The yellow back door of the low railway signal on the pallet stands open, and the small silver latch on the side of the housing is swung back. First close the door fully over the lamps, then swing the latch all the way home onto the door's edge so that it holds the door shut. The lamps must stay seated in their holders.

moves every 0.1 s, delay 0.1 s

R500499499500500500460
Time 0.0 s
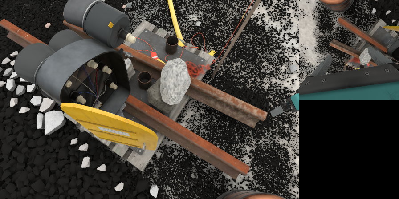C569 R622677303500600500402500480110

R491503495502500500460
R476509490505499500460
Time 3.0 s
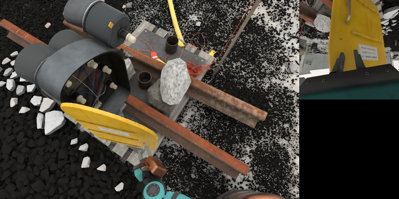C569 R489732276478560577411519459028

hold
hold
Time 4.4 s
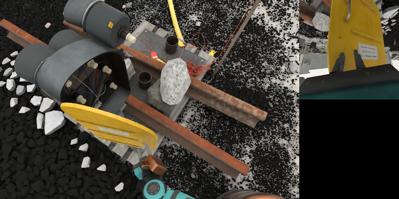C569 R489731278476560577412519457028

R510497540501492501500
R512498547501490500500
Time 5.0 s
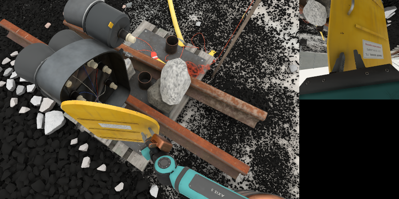C569 R493731298465558573418520446028

R501498566503487501500
R497498566504487502500
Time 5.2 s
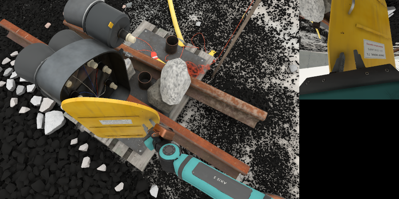C569 R494731308460557572422520440028

R493497566505487502500
R489498565506487503500
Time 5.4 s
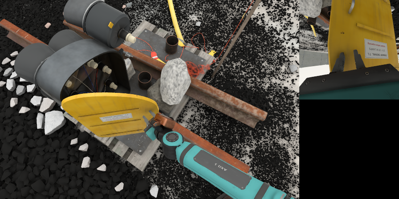C569 R493731319455556569426521435028

R485497565506488503500
R481497564507488504500
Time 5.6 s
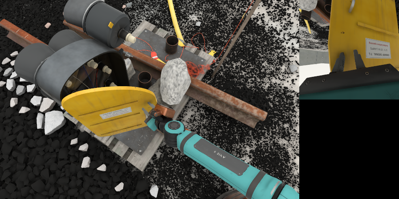C569 R492731329449554567431522431028

R477497563508488504500
R473497561509488505500
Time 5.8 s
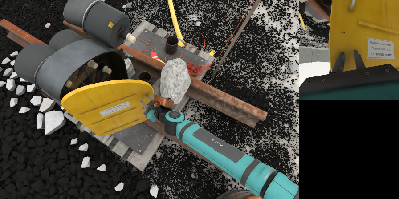C569 R489731339444551566435523427028

R469496559510488506500
R465496558510489507500
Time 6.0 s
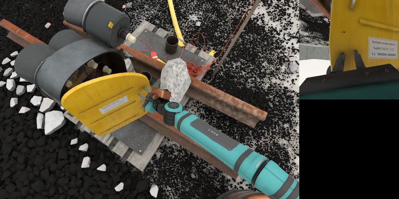C569 R485731348439547564439525424028

R462495555511490507500
R461496551512490507500
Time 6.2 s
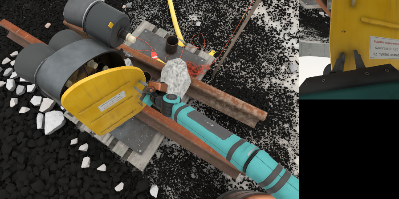C569 R480731357434542562444526422028

R463496544511491507500
R466496536510493507500
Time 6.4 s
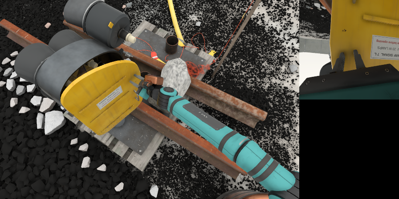C569 R474731366429536561447529421028

R471496528509494506500
R476497521507496505500
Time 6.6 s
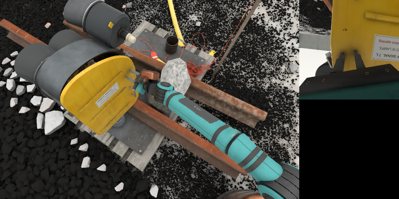C569 R469731371426532559449531420028

R482497516506497504500
R486498511504497503500
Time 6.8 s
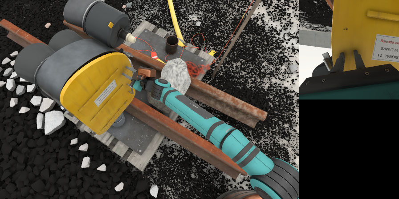C569 R464731376423526558451534420028

R489497508504498503500
R492498506503498502500
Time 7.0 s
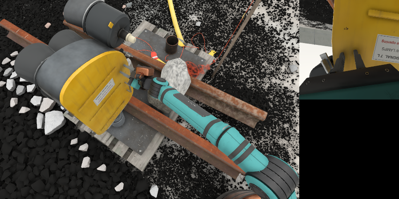C569 R461731378422523558451535420028

R495497504
hold
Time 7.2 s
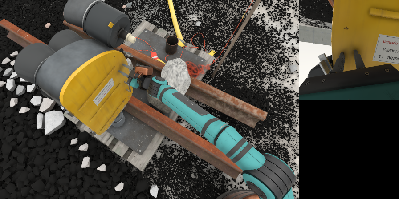C569 R460731379421522557452535420028

hold
hold
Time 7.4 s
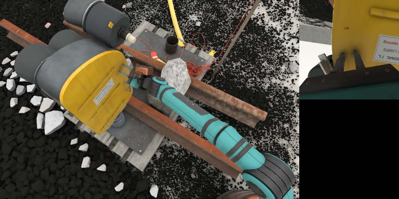C569 R460731380421520557452536420027

R509496497503499501500
R521492493506498502500
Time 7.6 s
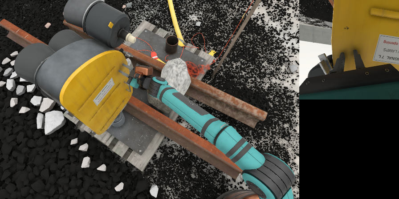C569 R460731380421520557452536420027

R536484495510497504500
R545474501513496505500
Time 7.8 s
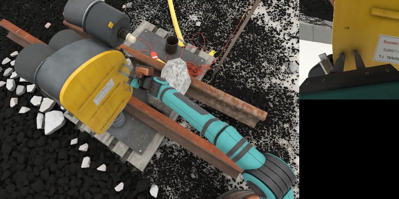C569 R460731379420519557452537420028

R542467513514496505500
R533465523515496505500
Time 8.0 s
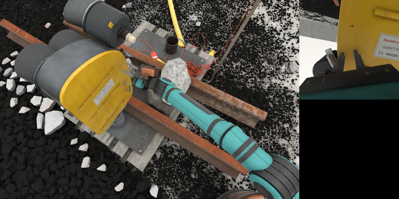C569 R467727379419513557452541422028

R516471527512496504500
R500479527509497503500
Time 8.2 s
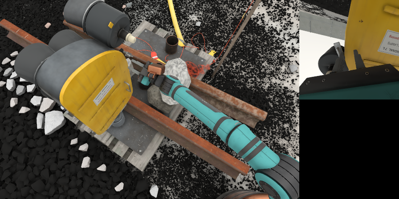C569 R473722382417507556453546425028

R488487522
R482492517
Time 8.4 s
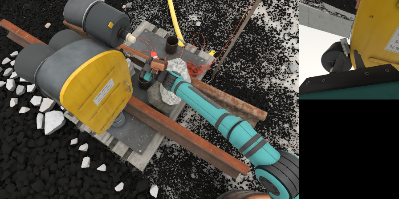C569 R475719385416503555454549426028

R486496511
hold
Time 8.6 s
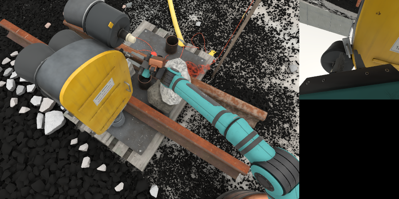C569 R472718389416501554454550427028

hold
hold
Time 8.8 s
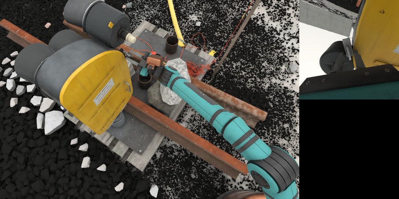C569 R470717391416500554454551427028

hold
R501498499
hold
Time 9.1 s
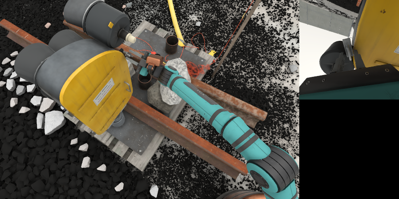C569 R469717391416500554454550427028

R501498499500500500472
hold
hold
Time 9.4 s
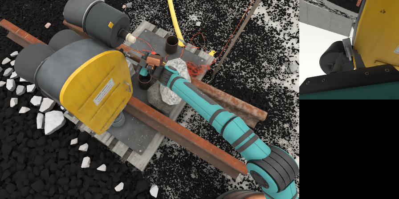C569 R469717391416500554454550427018

hold
hold
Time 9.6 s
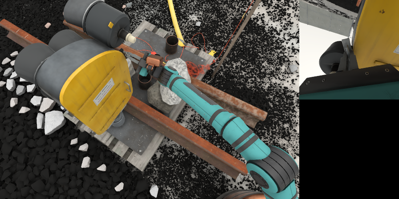C569 R469718391416500554454550427006

R501497500
R501497500492499505500
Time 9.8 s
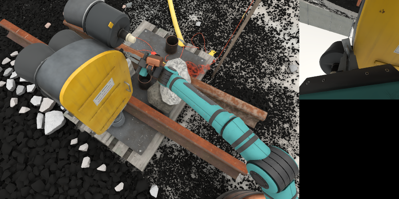C569 R469718391416500554453550427006

R501497500476499515500
R501497500460499526500
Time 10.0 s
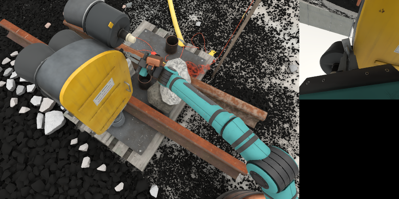C569 R469718391416500554452547426006

R501497500448499533500
R501498500442499537500
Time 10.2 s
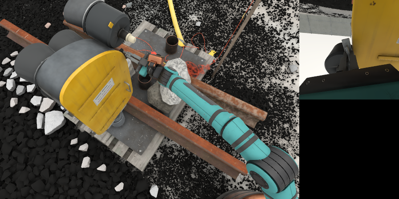C569 R469718391416500554447523418006

R501498500439499539500
R501498499437499540500
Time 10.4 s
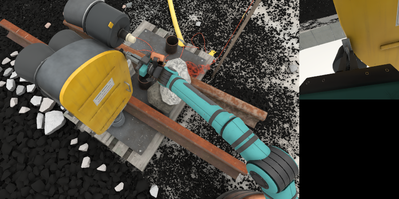C569 R469718391416499555446487417006

R501498499437498540500
R501498499437498540500
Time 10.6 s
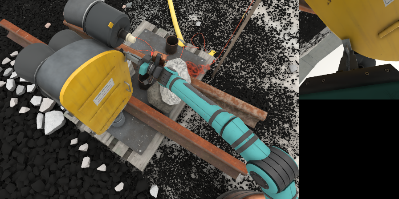C569 R469718391416500555453450428006

R501498499438498540500
R501498499441498538500
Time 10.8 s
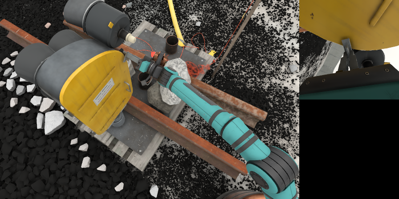C569 R469718391416500555463427443006

R501498499448498534500
R501498499460498526500
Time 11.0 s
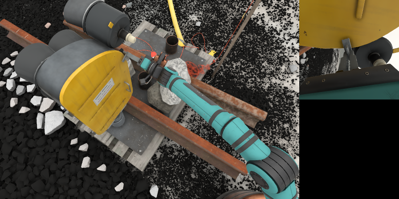C569 R469717391416500555485404477006

R501498499475499516500
hold
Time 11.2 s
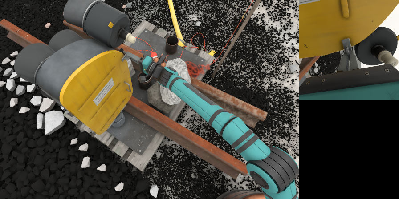C569 R469717391416500555496400494006

hold
hold
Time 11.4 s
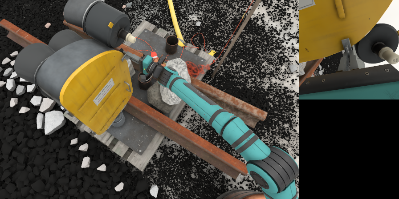C569 R469717391416500554501400502006

hold
R501498499498499502500
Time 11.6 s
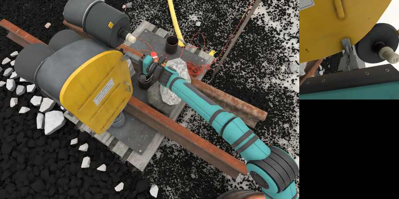C569 R469717391416500554502400503006

hold
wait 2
R501498499498500501540
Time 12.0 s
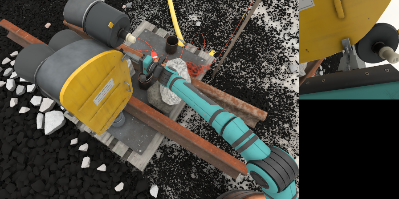C569 R469717391416500554502400504007

R501498499498500501540
R501498499499500501529
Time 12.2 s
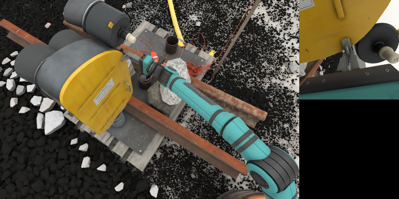C569 R469718391416500554502400504021

hold
hold
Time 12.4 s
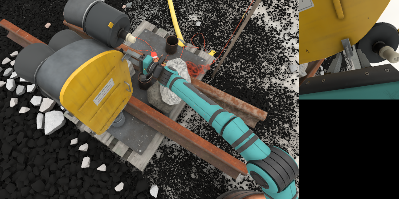C569 R469717391416500554503400505050

hold
R506497496
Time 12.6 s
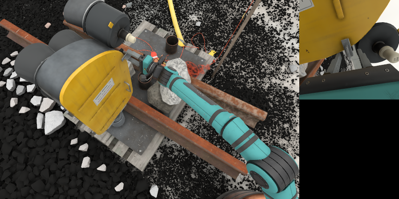C569 R469718391416500554503400505050

R516497489
R531497480
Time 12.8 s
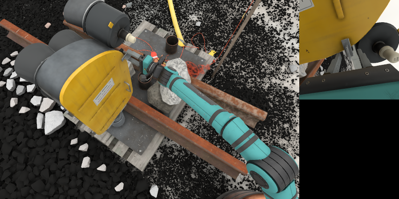C569 R469718391416500554503400505050

R546497471
R556498465
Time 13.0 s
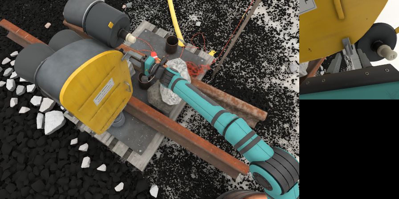C569 R473718388416500554503400505050

R561498461
R558499463
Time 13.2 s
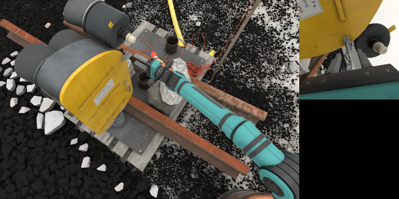C569 R478717385416500554503400505050

R549499469
R535499478
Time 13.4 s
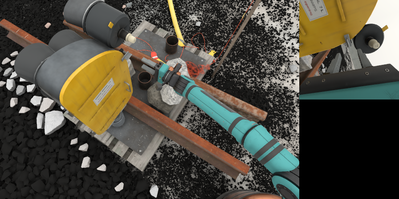C569 R488717379416500554503400505050

R521499487
hold
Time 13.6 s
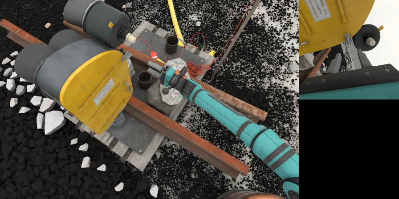C569 R496717373416500554504400505050

hold
hold
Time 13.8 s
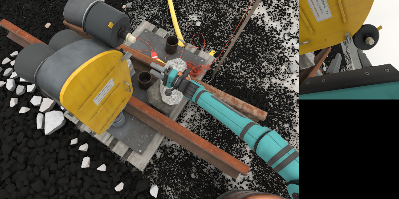C569 R498718372416500554503400505050

hold
hold
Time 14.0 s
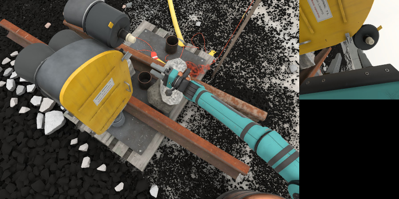C569 R499718372416500554503400505050

hold
hold
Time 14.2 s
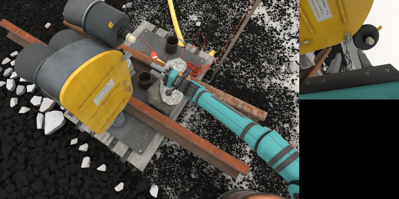C569 R499717372416500554503400505050

hold
hold
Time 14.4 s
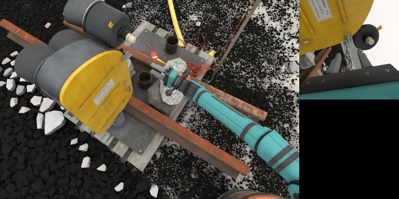C569 R499717372416500554503400505050

hold
hold
